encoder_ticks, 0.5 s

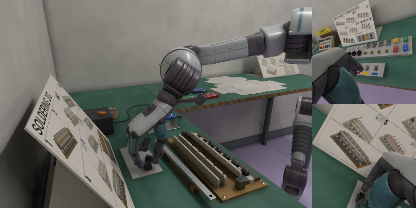R joints 97 65 -66 94 46 -75 67, 819 -519 838, 0 0 -100, 80 -60 0, 11, tips 22 36 153, 23 80 155, 9 54 93. L joints 122 30 -75 113 58 -97 77, 718 -23 1034, 0 0 -100, -100 0 0, 119, tips 22 14 152, 30 -130 154, 6 -130 154. Torso joints 340. Camera 1232 -228 1174, -80 -50 -32, -52 85 -3
3156,2790,1302,3120,2566,1189,2813,11,22,36,153,23,80,155,9,54,93,3441,2388,1197,3335,2709,940,2921,119,22,14,152,30,-130,154,6,-130,154,340

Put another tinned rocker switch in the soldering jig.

3156,2790,1302,3120,2566,1189,2813,0,22,44,153,24,72,155,9,54,93,3441,2388,1197,3335,2709,940,2920,119,22,14,152,30,-130,154,6,-130,154,340
